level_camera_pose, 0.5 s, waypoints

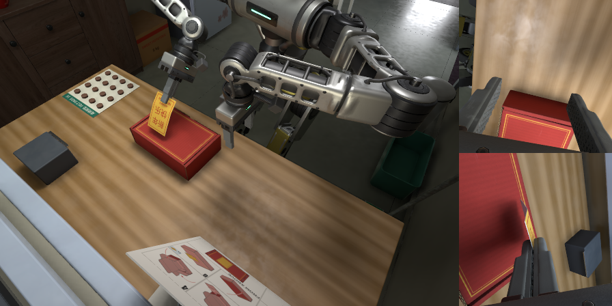R -182 517 596, -44 71 -56, -43 -71 -56, 0. L 30 496 445, 4 100 5, -61 7 -79, 70. Base. Camera 699, 1 79 61, 100 -1 0
R454629399456571444457429444000 L507624361504600505439507421070 B500500500

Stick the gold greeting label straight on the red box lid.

R456632397456569443457428445001
